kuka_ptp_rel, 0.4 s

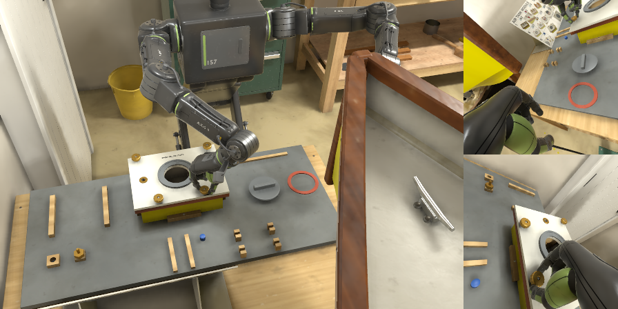R joints 100 8 -115 51 104 -114 167, 538 -166 131, 0 0 -100, -62 -78 0, 11, tips 15 28 124, 15 64 125, 7 45 63, -11 43 56, -22 42 51. L joints 113 68 -110 99 111 -55 -22, 497 296 191, 1 0 -100, -68 73 -1, 22, tips 15 -21 124, 15 -73 125, 7 -43 74, -10 -40 66, -21 -39 60. Torso joints 376. Base. Camera 1373 -309 1095, -69 18 -70, 25 97 1

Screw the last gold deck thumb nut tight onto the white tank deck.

R: PTP_REL {A1 4.11, A2 4.10, A3 -1.67, A4 15.88, A5 -9.37, A6 7.11, A7 -18.48}
R: GRIP(20.1)
R: SET_thumb({thumb_x -1.7, thumb_y -9.5, thumb_z 0.8})
R: SET_index({index_x -0.4, index_y 9.6, index_z 0.8})
R: SET_middle({middle_x 0.1, middle_y -0.3, middle_z 3.3})
R: SET_ring({ring_x -0.3, ring_y -0.7, ring_z 1.4})
R: SET_little({little_x -0.6, little_y 0.1, little_z 1.8})
L: PTP_REL {A1 0.03, A2 0.05, A3 0.03, A4 -0.01, A5 0.05, A6 -0.06, A7 -0.06}
L: GRIP(21.9)
